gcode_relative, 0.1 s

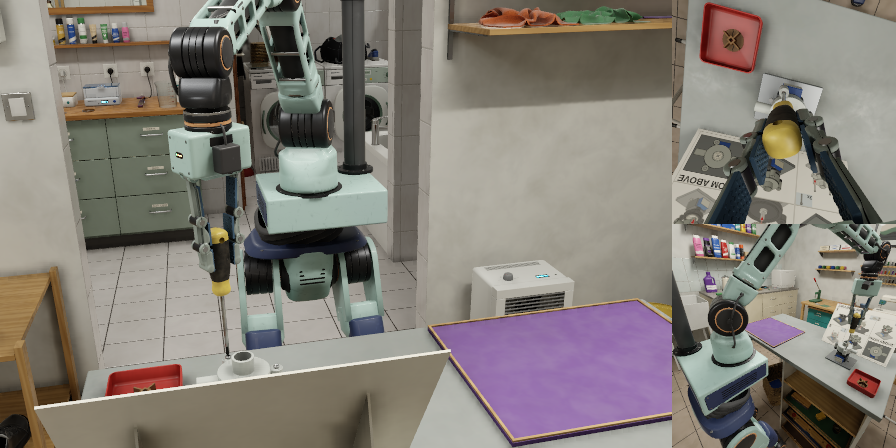R 545 -226 278, 0 0 -100, -48 88 0, 31. Base. Camera 1452 -252 636, -92 20 -34, 22 97 -2

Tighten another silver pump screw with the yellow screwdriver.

G91 G1 X0.0 Y0.2 Z-0.3 A0.0 B0.1 C11.0 S0.0
